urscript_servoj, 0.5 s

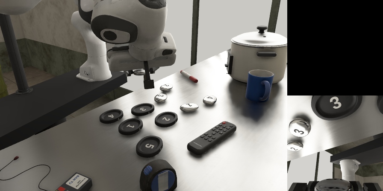R joints 155 -50 -118 89 -8 74 -102, 629 -45 136, -42 42 -80, -71 -71 0, 64. L joints -101 -24 137 118 71 18 -65, 607 -21 132, 42 -42 -80, -71 -71 0, 43. Camera 1041 -657 387, -50 76 -42, 84 53 -4
servoj([2.7049, -0.8803, -2.0633, 1.5449, -0.1420, 1.2889, -1.7855]) # right
rq_move(51) # right
servoj([-1.7615, -0.4253, 2.3940, 2.0512, 1.2368, 0.3089, -1.1311]) # left
rq_move(118) # left

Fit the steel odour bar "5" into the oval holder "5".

rq_move(89) # right
rq_move(137) # left
